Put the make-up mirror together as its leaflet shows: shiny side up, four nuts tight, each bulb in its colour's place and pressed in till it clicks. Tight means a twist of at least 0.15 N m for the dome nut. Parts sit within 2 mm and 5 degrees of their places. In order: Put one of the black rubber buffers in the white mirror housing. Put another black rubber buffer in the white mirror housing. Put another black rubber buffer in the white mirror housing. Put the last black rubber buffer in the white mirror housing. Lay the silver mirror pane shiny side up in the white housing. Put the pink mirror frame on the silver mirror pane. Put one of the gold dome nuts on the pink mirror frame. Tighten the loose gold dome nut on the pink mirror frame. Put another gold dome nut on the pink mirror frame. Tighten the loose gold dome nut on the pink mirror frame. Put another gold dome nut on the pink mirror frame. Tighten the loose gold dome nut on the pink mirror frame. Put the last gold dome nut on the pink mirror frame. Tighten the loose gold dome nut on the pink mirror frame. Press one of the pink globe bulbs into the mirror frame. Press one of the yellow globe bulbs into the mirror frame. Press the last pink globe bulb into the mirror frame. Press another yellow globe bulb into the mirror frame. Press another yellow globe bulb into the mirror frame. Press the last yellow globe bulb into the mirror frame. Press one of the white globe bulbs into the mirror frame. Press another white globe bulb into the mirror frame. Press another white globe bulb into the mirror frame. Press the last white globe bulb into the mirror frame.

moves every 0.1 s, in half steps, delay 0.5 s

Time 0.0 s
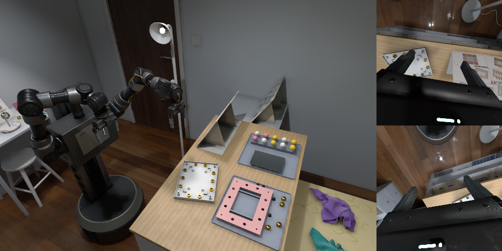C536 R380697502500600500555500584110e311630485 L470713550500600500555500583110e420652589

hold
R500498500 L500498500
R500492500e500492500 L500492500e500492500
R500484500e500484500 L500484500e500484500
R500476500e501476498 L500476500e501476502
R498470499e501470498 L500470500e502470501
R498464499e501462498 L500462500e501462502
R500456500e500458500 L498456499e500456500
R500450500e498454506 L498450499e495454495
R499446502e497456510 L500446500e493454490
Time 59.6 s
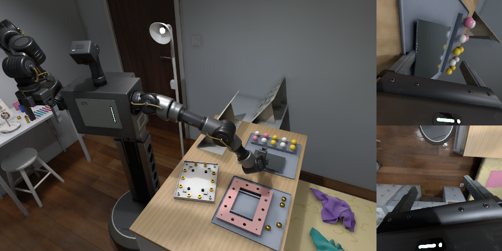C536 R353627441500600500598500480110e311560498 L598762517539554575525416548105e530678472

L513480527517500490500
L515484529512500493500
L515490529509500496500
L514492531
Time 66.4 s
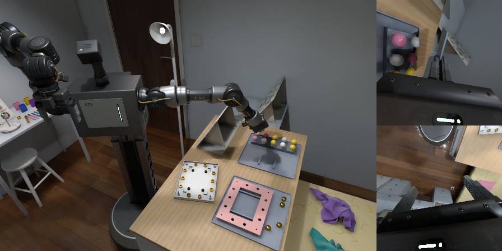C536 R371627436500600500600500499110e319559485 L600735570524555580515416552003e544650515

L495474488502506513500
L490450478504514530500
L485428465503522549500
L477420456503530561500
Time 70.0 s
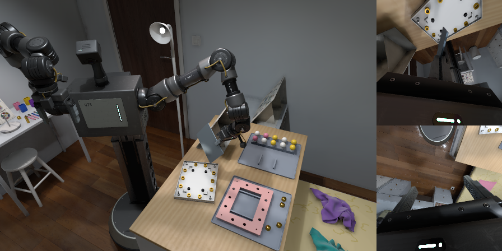C536 R371627437500600500600500499110e319560485 L520714490447581525420460456003e533605508

L460570487486512506500
L475552493
L490528499
L496508501
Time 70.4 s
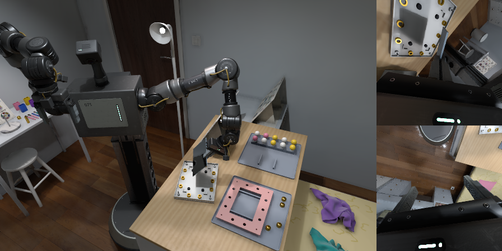C536 R371627437500600500600500499110e319560485 L506728483440578516421439497003e538617508

hold
hold
L501506498
L500514492499500502500
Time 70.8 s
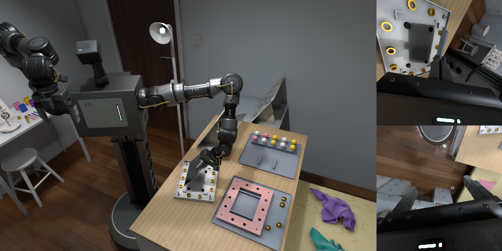C536 R371627437500600500600500499110e319560485 L497744480437577512425436514003e543635507

L501516490
L500514492
L499508496
hold
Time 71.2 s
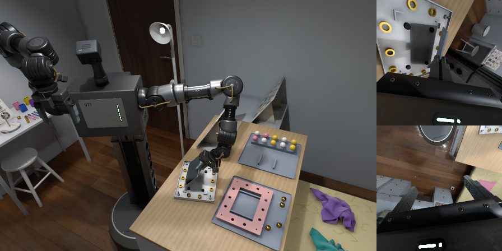C536 R371627437500600500600500499110e319559485 L497744480437577512424436514003e543636507

hold
L502498501501500502500
L504498499
L502500499
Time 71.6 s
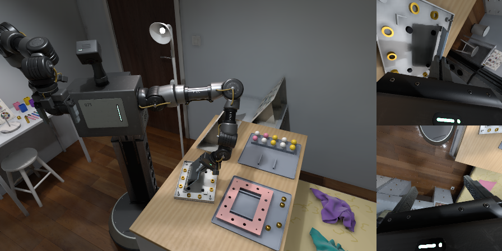C536 R371627437500600500600500499110e319560485 L497748478437577512425436514003e544641507

L500502500
L498504499
L500506500
L500508500
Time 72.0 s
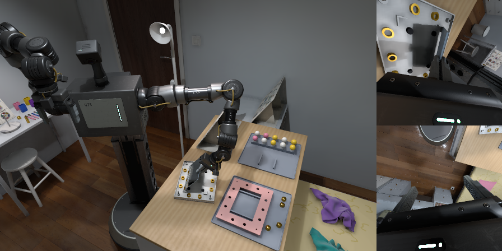C536 R371627437500600500600500499110e319560485 L497748478436576512425435514003e544641507

L499510502
L498512501
L498510499
L498508499
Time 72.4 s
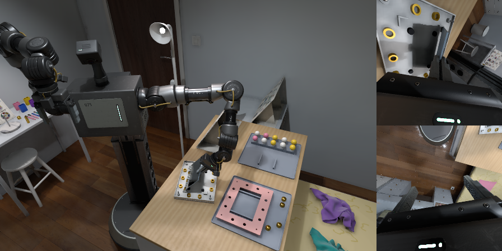C536 R371627437500600500600500499110e319559485 L497749477436576512425435514003e544642507

hold
hold
L498496501
L498488501
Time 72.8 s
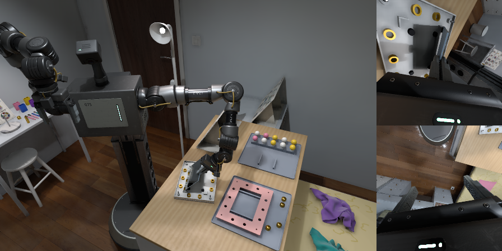C536 R371627437500600500600500499110e319559485 L498750478435575512426434515003e544644507

L498482499
L498480499
hold
hold
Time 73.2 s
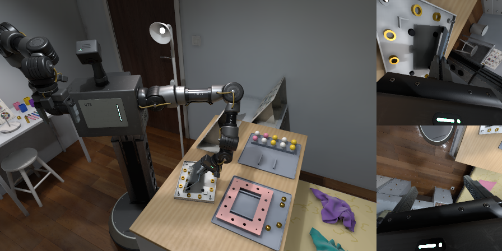C536 R371627437500600500600500499110e319560485 L498750478435575512426434515003e544644507

hold
hold
L501502504502500499500
L500504508
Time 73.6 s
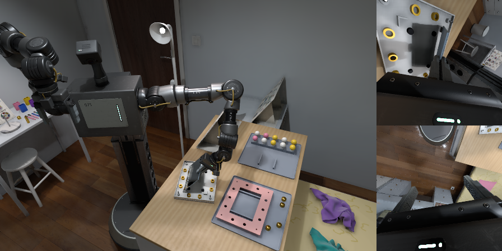C536 R371627437500600500600500499110e319560485 L497747477436576512425435514003e544641507

L498502508
L499500504
hold
hold
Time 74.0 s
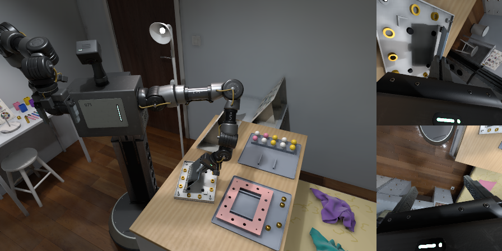C536 R371627437500600500600500499110e319560485 L498748478437576512425435514003e544640507

hold
L500498500502502501500
L500500500
L498504499
L499506502
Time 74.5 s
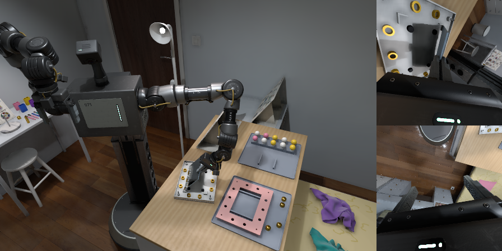C536 R371627437500600500600500499110e319560485 L497748479437577513425436514003e544640507

L500506500
L500508500498500499500
L500512500
L500512500
L500508500
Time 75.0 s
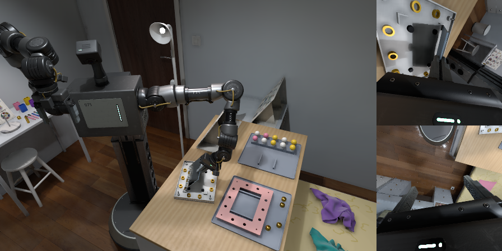C536 R371627437500600500600500499110e319559485 L497749479437576514425435514003e544642507

L500506500
hold
hold
hold
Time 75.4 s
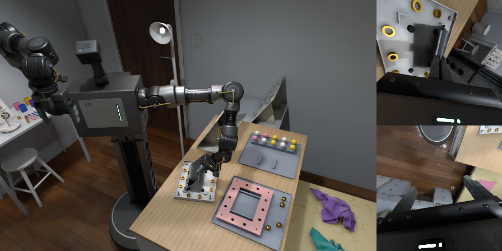C536 R371627437500600500600500499110e319559485 L497750479436576514425435513003e544644507

L493500502496502499514
L489496503496502499527
L486492504
L489490503
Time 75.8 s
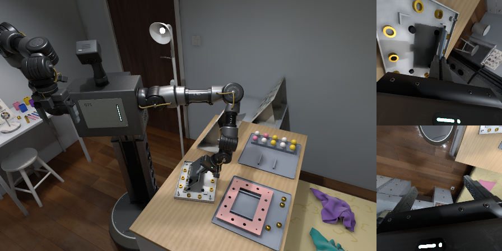C536 R371627436500600500600500499110e319560485 L498751479436576514425435513003e544645507

L496502499498498499500
L505516497498498499500
L513524498
L518524497
L522524496
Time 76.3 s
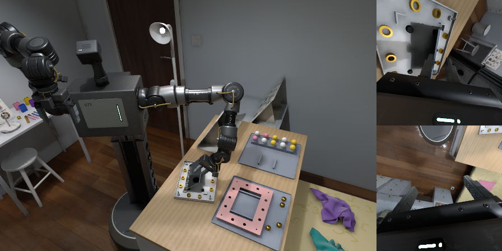C536 R371627437500600500600500499110e319560485 L496750479437576514425435514030e544643507

L522526496
L518526497
L516526496
L516526496
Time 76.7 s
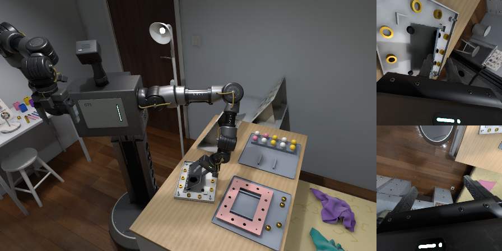C536 R371627437500600500600500499110e319560485 L497753479437576512425436514030e544647507

L516526496
L513524498
L511522497
L509522498
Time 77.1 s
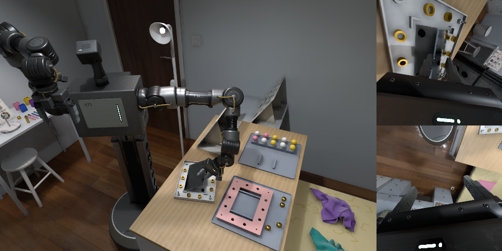C536 R371627437500600500600500499110e319560485 L501759478437576512425435514030e544654508

L506520500
L504516499
L504514499
L504512499
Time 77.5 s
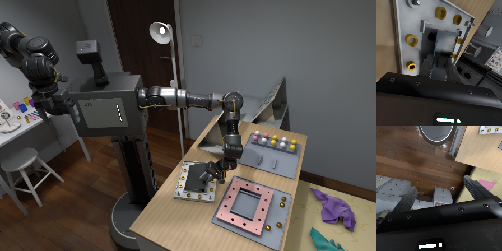C536 R371627437500600500600500499110e319560485 L505764477437576512425435514030e544660508

L504508499
L504504499
L504500499
L507496498
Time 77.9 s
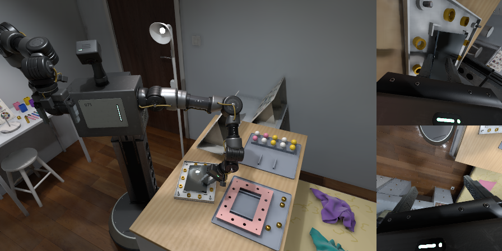C536 R371627437500600500600500499110e319560485 L506768477437576512425435514030e543665508

L511488499
L515470498
L518450497
L518424497
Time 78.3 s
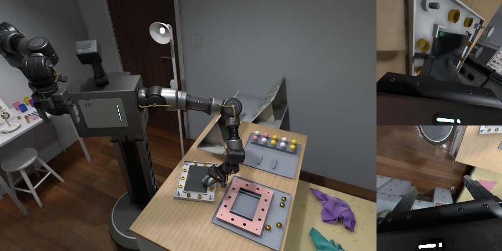C536 R371627437500600500600500499110e319559485 L507770477437576513425435514030e543667508

L513408498
L507418498
L502440499
L502468501
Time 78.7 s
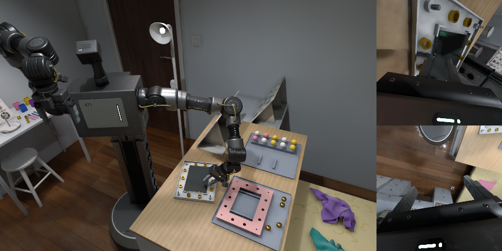C536 R371627437500600500600500499110e319560485 L510766476437577512425436514030e543661508

hold
hold
hold
hold
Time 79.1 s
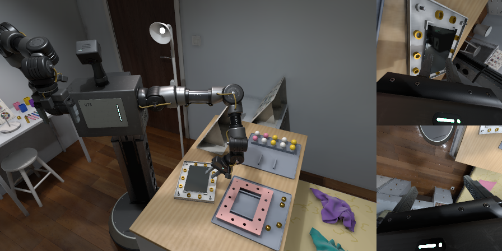C536 R371627437500600500600500499110e319560485 L512749476437577513424436514030e544643507

hold
L480510488
L461522476
L438534462
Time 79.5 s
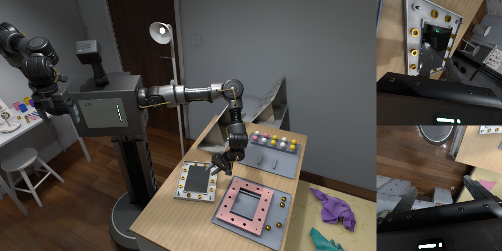C536 R371627437500600500600500499110e319560485 L512746476437577512425436514030e544641507

L426540454
L417544449
L419546450
L436546461
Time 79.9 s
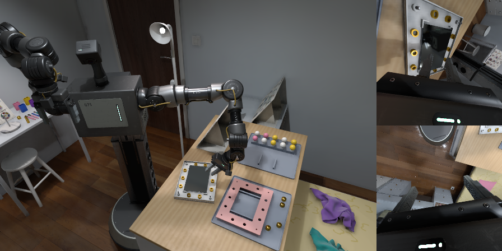C536 R371627437500600500600500499110e319560485 L510748474437577512425436514030e544645507

L458546473
L479544488
L491542495
L499526504498500499500
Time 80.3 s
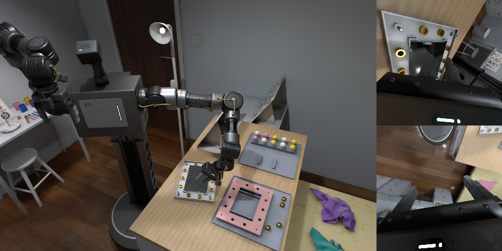C536 R371627437500600500600500499110e319560485 L496755466437576512425435514030e543661506

L502510507
L502500507
L500498506
L501498504
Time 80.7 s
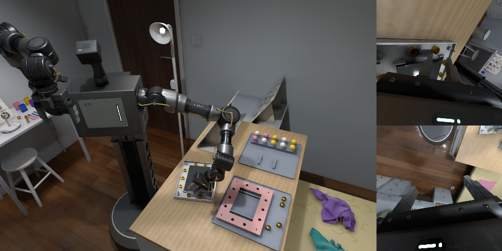C536 R371627436500600500600500499110e319559485 L486766460437576513425435514030e539680503

L501500504
hold
hold
L499500502
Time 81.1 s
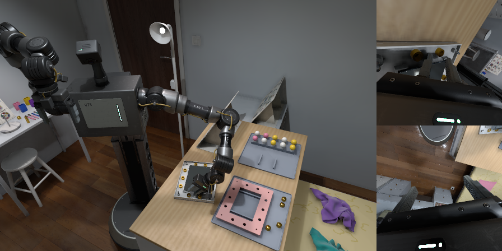C536 R371627437500600500600500499110e319560485 L487768461437577512425436514030e539680503

hold
L499498496
L499496489
L499480489
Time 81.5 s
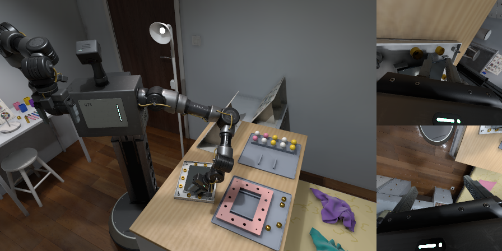C536 R371627437500600500600500499110e319560485 L487768462437577512425436514030e539679504

L503460497
L525446513
L549444531
L567448542
L574454546
